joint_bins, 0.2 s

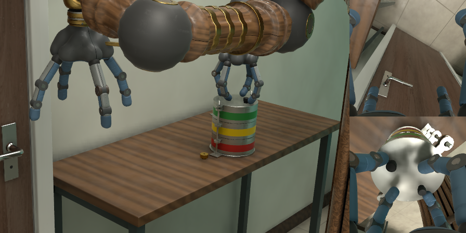R joints 59 95 -100 136 86 -79 -100, 477 -216 190, 0 0 -100, -100 4 0, 97, tips 0 -58 179, 37 0 174, 0 59 179, -38 0 174. L joints 100 93 -79 132 100 -96 16, 414 501 322, 0 0 -100, -96 29 0, 195, tips 0 110 179, 110 0 179, 0 -110 179, -110 0 179. Torso joints 406. Camera -506 1327 711, 59 -74 -32, -77 -63 4

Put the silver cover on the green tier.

128 128 128 128 128 128 128 148 128 121 128 144 128 131 128 137 128 112 128 131 128 128 128 128 128 128 128 255 128 128 128 128 128 128 128 128 128 128 128 128 128
